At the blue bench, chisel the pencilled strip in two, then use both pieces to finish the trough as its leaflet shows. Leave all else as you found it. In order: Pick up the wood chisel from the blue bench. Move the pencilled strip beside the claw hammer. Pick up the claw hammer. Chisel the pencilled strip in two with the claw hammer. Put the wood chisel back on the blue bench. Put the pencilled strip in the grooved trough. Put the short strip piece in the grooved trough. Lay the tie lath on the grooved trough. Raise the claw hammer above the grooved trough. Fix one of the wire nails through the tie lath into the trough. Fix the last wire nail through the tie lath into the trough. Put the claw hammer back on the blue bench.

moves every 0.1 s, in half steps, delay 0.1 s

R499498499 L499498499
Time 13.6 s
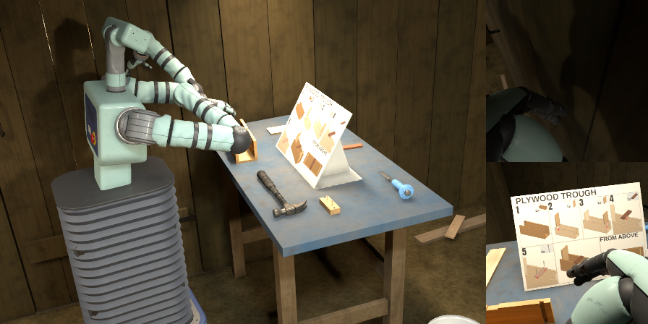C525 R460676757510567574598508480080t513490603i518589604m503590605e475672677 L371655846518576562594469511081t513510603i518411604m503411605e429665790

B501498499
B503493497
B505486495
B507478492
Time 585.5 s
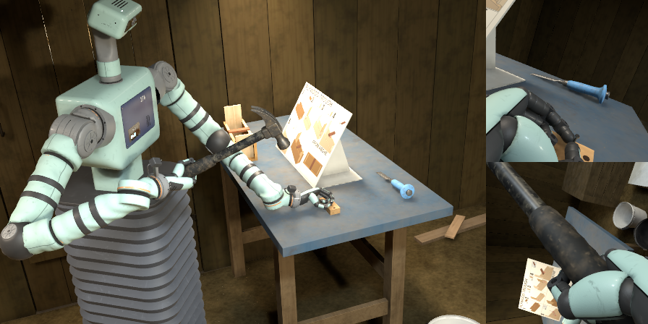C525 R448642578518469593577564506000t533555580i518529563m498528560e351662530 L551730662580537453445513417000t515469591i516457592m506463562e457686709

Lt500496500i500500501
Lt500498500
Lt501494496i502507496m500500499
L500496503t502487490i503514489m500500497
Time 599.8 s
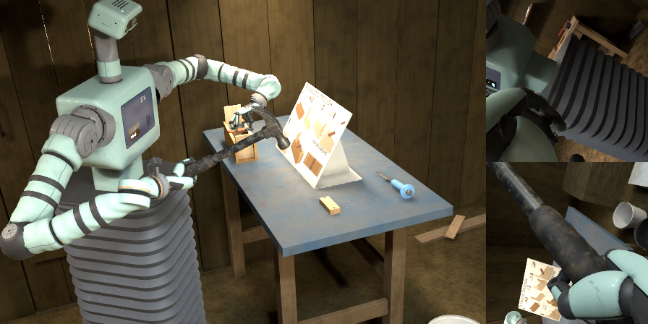C525 R449642578518469593577564506000t533555580i518529563m498528560e351662529 L479688731486593467585528545018t514482590i514439592m505463563e440635774

L518508527534492486500
L518506527536490488500
L517504526531492489500
L510500516518496493500
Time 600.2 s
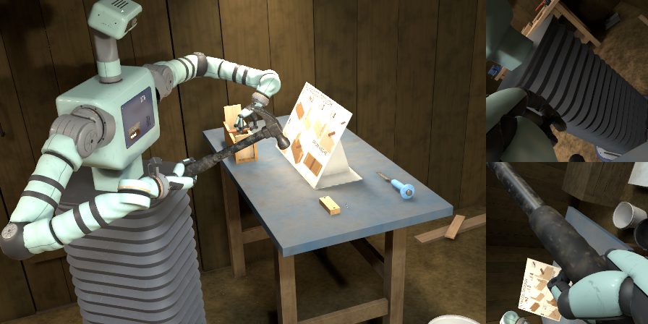C525 R449642578518469593577564506000t533555580i518529563m498528560e351662529 L484690738497600492583507555018t514482590i514439592m505463563e440632774

L503496506506498497500
hold
hold
hold
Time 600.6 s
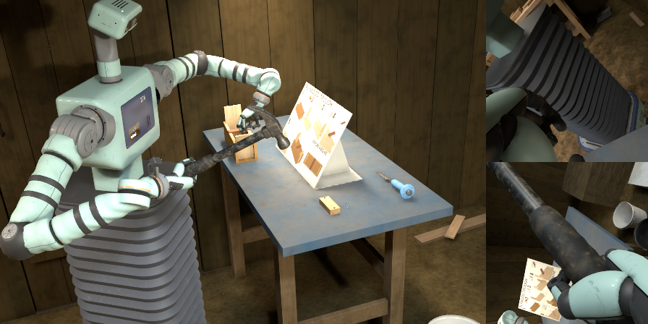C525 R448642578518469593577564506000t533555580i518529563m498528560e351662529 L485691740500600500582500557018t514482590i514439592m505463563e441631774

L497498500
L496500499
hold
L496498499
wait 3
B503500496
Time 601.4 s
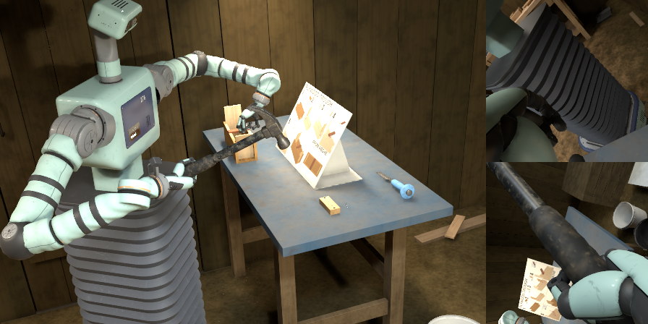C525 R448642578518469593577564506000t533555580i518529563m498528560e351662529 L485691740500600500582500557018t514482590i514439592m505463563e440632774

B511499485
L500498500 B522498470
B532497456
B540497445
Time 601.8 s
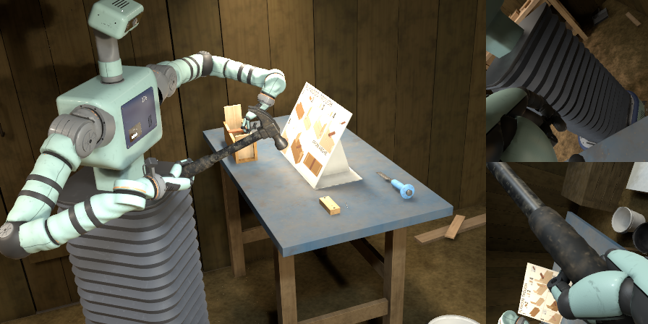C525 R448641574522470593577564502000t533555580i518529563m498528560e350662529 L492691734500600499585500553018t514482590i514439592m505463563e451632770

R510500493 B547496436
R503498497499500493500 B550495431
B550494431
B547495435
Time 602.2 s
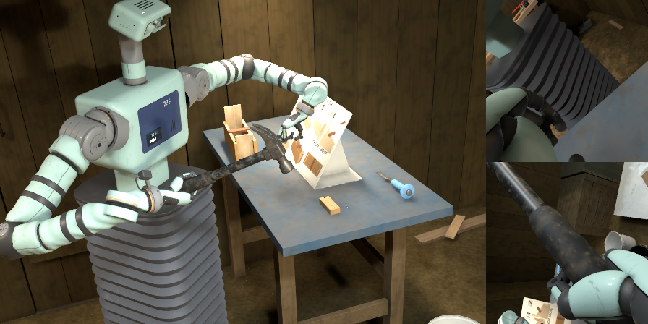C525 R453642555540469587576564488000t533555580i518529563m498528560e346662530 L526692703499600500593501536018t514482590i514439592m505463563e490632747

B542496443
B534497454
R493492507 B524498467
B512499483
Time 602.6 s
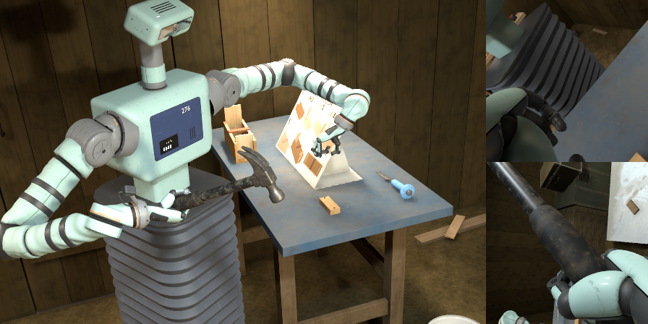C525 R452642536554469578573564475000t533555580i518529563m498529560e342663531 L550691669499600500598501519018t514482590i514439592m505463563e522631720

hold
hold
hold
hold
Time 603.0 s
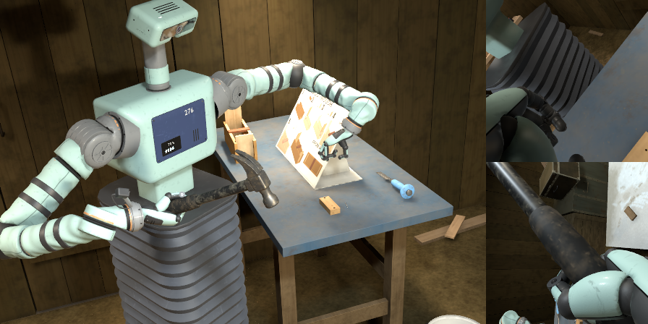C525 R450642534556469576572564473000t533555580i518529563m498528560e341663532 L552691664500600500599500516018t514482590i514439592m505463563e527631715

hold
hold
hold
hold
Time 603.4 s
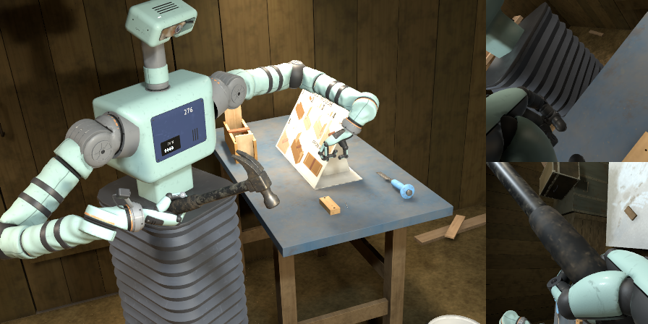C525 R451642533556469576572564473000t533555580i518529563m498529560e342663531 L553691664499600500599501516018t514482590i514439592m505463563e527632715

hold
hold
Lt500501502i500499502m500500501
R500496500 Lt500506508i500493509m499499511
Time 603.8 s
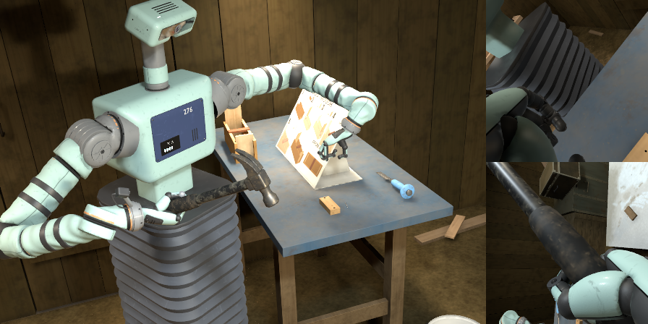C525 R450642534556469577572564473000t533555580i518529563m498529560e342663531 L552691664500600500599500516018t514482590i514439592m505463563e527632715

Lt501516513i501482513m499489529
Lt501524511i503478510m498464539
Lt499521505i504482503m499454530
Li502491499m499462513
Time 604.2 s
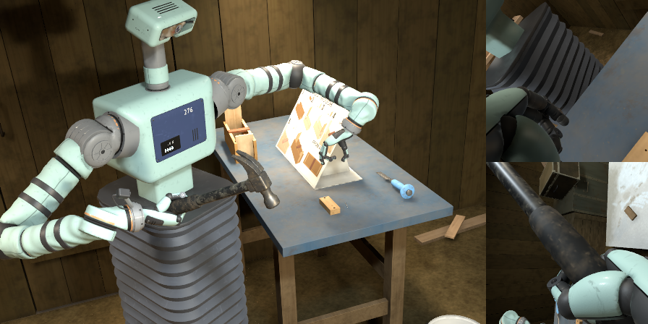C525 R450642533556469577572564473000t533555580i518529563m498529560e342663531 L553691664499600500599501516047t515496603i514420605m504453592e527632715

Lt498506499i502497499m500476502
hold
Lt500502500
hold
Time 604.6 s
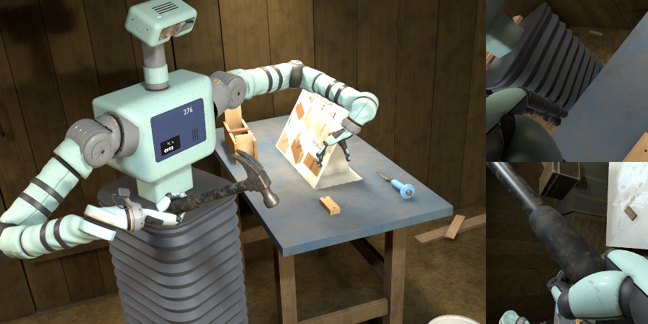C525 R450642533556469577572564473000t533555580i518529563m498529560e342663531 L553691664500600500599501516081t513510603i517414605m503412606e527632715

Li500497499
L499498501t500499500i500499500m500501500
L513524507t500494501i500506500m500506500
L529562516t500488501i500512500m500512500
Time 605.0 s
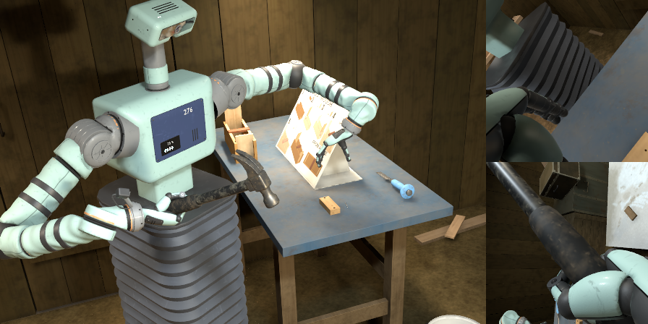C525 R450642533556469577572564473000t533555580i518529563m498529560e342663531 L553692664500600500599500516081t513510603i518413605m504411605e527632715

L541582519t500485501i500512500m500512500
L545588520t500487500i500511500m500511500
L537582518500500497500t500488500i500512500m500512500
L525572515t500487500i500512500m500512500
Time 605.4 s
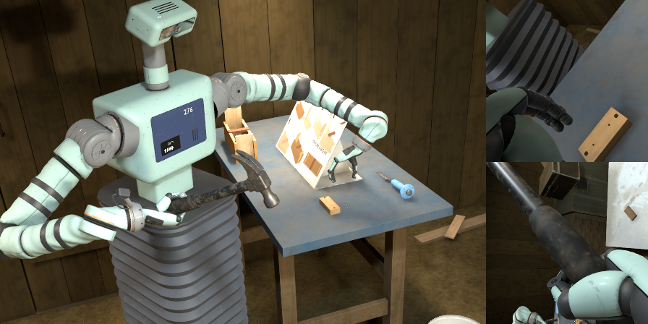C525 R450642533556469576572564473000t533555580i518529563m498529560e342663531 L562710668498600500599502516054t513494605i518429605m504426605e530641708

L513562510t500494500i500505500m500512500
L503552503t500496500i500505500m500505500
L499532501t500497500m500504500
L499512501
